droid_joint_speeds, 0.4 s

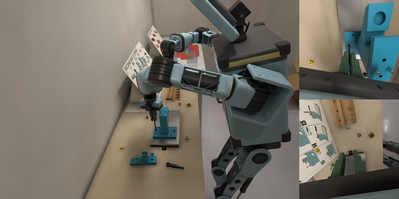R joints 99 72 -86 123 -90 92 -39, 368 -339 221, 0 0 -100, -100 0 0, 21. L joints 122 2 -130 89 -61 55 143, 438 10 139, -5 1 -100, -96 28 5, 5. Torso joints 500. Base. Camera 243 966 851, 18 -84 -52, -98 -14 -11

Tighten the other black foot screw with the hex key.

[0.00, 0.00, 0.00, 0.00, 0.00, 0.00, 0.00, 0.81, -0.02, -0.01, -0.01, -0.01, -0.01, -0.01, 0.01, 1.00, 0.000, 0.000, 0.000, 0.000]
